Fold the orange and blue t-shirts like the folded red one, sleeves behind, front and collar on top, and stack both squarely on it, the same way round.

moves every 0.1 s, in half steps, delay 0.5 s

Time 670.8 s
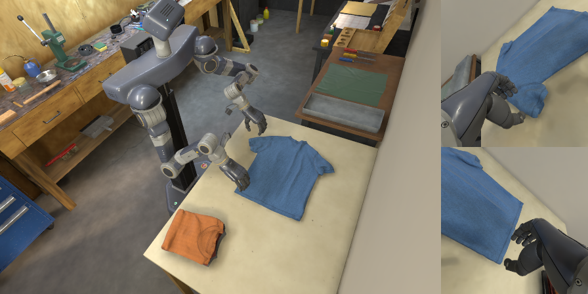C549 R497744413502600499586498448042t515518624i521575625m504575626r488576622l472578609e420746442 L521744488502600499414502552042t515482624i521425625m504425625r487424622l472422609e521716574

R505532497 L499532496
R502534500 L500534498
R500532500 L500532500
R498530500 L498530500
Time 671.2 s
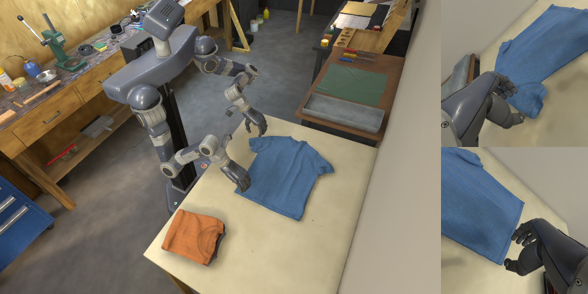C549 R499747413502600499586498448042t515518624i521575625m504575626r488576622l472578609e419747443 L522747487502600499414502551042t515482624i521424625m504425625r487424622l472422609e520717574

R498528500 L498526500
R498524500 L498522500
L498512500
R498502500
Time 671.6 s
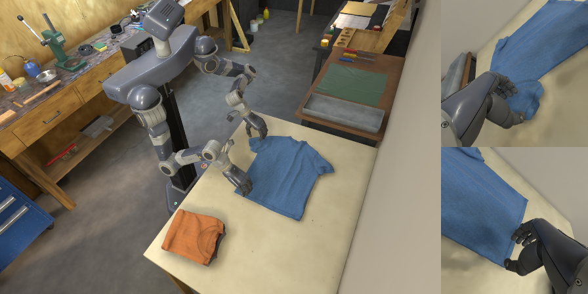C549 R500754412502600499586498448042t515518624i521575625m504575626r488576622l472578609e416747446 L522754487502600499414502552042t515482624i521425625m504425625r487424622l472422609e518718576

R498500500
hold
hold
Lt499500500
